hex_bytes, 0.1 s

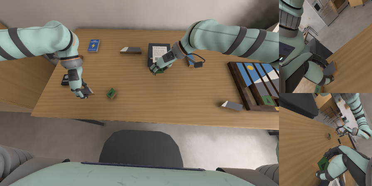R 91 371 284, -6 97 22, -96 0 -29, 38, tips 13 14 104, 20 65 105, 6 66 105. L -244 371 177, 0 100 0, -16 0 99, 25, tips 13 -21 104, 21 -59 105, 6 -59 105. Base. Camera 1238, -1 91 41, 100 1 0

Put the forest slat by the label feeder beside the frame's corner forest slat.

7F9810801800800800B44800800800800800800800800800811802805800800800DF68008008008008008008008008008007D67F0
